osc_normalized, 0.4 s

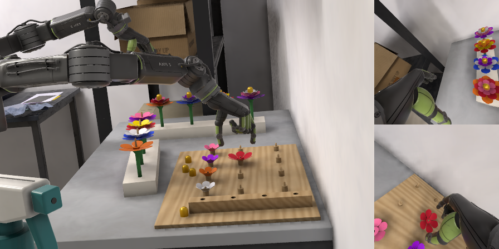R 565 -535 77, 0 0 -100, 75 -66 0, 45, tips 15 6 125, 15 88 126, 7 43 74, -10 40 66, -21 40 60. L 647 36 235, 0 0 -100, -100 0 0, 96, tips 15 12 123, 21 -106 124, 4 -106 125, -13 -107 122, -28 -104 102. Base. Camera -356 -1619 482, 56 79 -24, 80 -59 -10

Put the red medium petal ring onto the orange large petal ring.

[0.020, -0.032, -0.016, -0.001, 0.003, -0.012, 0.06, 0.000, 0.000, 0.000, 0.000, 0.000, 0.000, 0.000, 0.000, 0.000, 0.000, 0.000, 0.000, 0.000, 0.000, 0.000, -0.003, 0.000, 0.002, 0.000, 0.000, 0.000, -1.00, 0.000, 0.000, 0.000, 0.000, 0.000, 0.000, 0.000, 0.000, 0.000, 0.000, 0.000, 0.000, 0.000, 0.000, 0.000, 0.000, 0.000, 0.000]
